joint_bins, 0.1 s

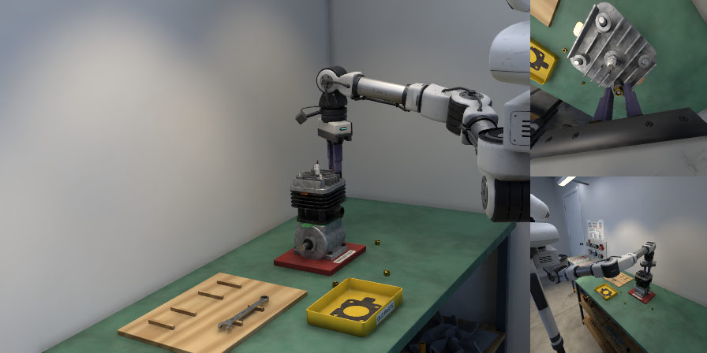R joints 65 103 -85 65 -80 100 -50, 776 -329 249, 0 0 -100, 78 -62 0, 20. Torso joints 662. Base. Camera -61 1241 680, 54 -80 -25, -84 -55 -6

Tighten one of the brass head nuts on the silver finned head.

128 127 129 127 127 129 83 46 128 128 128 128
